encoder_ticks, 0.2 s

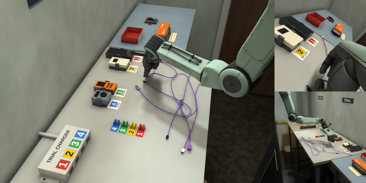R joints 44 8 83 -32 -64 64, 417 -449 896, 11 -8 -99, -16 -99 7, 6, tips 22 39 128, 24 74 130, 8 53 90, -13 48 79. Torso joints 825. Base. Camera 458 606 1620, 0 -78 -62, -100 -1 1
2554,2141,2993,1683,1322,2775,6,22,39,128,24,74,130,8,53,90,-13,48,79,825,0,0,2048

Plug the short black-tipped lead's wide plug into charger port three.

2492,2172,2952,1608,1201,2974,5,22,39,128,24,74,130,7,53,90,-13,48,79,825,0,0,2048
